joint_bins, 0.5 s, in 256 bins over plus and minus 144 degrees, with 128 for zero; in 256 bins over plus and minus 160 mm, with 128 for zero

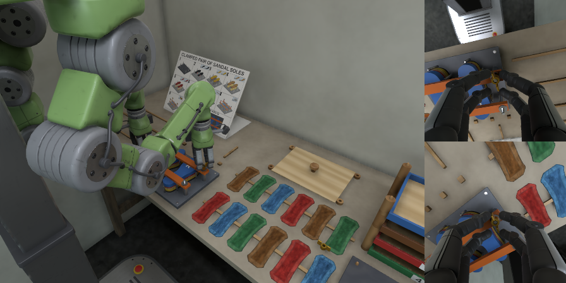R joints -18 -44 74 72 134 128 -84, 372 -104 92, 0 -1 -100, -55 -83 1, 13, tips 18 -15 147, 18 14 147, -18 15 147, -18 -15 147. L joints -25 -27 18 125 112 157 34, 282 103 93, 0 0 -100, 23 97 0, 13, tips 19 14 146, 18 -15 146, -18 -14 147, -18 15 147. Torso joints 777. Base. Camera -137 -621 709, 59 55 -59, 67 -74 -1

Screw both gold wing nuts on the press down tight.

128 134 118 135 125 133 181 26 128 128 128 128 128 128 128 128 128 128 128 128 128 122 137 122 134 121 78 25 128 128 128 128 129 128 128 128 128 128 127 128 128 128 128 128
